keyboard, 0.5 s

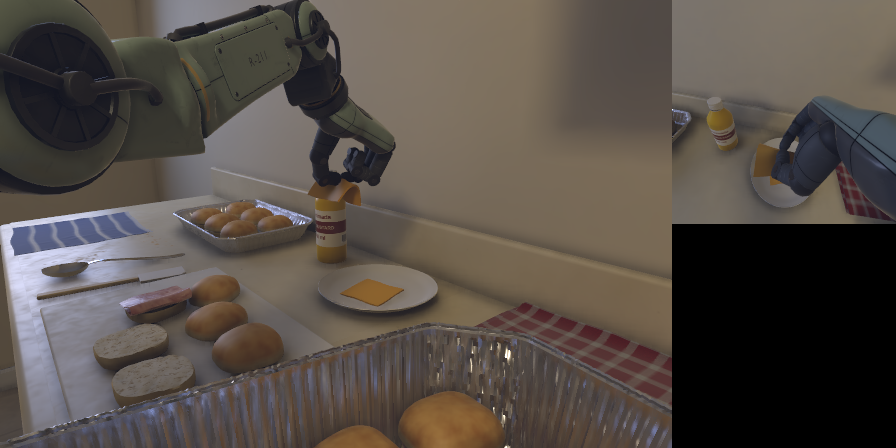R 10 129 717, -19 90 39, 90 0 43, 0, tips 23 40 128, 26 59 130, 8 54 76, -13 52 68. Camera 320, -1 26 97, 100 2 0

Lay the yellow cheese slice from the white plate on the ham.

> a103 f21 s19 e2 l2
